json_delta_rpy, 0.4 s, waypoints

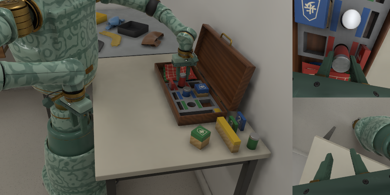R 290 -305 945, -1 0 -100, -94 34 1, 40. L 504 262 881, 0 0 -100, -85 -53 0, 35. Base. Camera 744 -876 1537, -29 77 -56, 93 36 1

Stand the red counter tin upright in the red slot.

{"right": {"position": {"x": -0.2, "y": 0.4, "z": -0.3}}, "left": {"position": {"x": -0.7, "y": 0.5, "z": -2.2}, "rotation": {"roll": 0.2, "pitch": -0.3, "yaw": -0.6}, "grip": 0.23}}
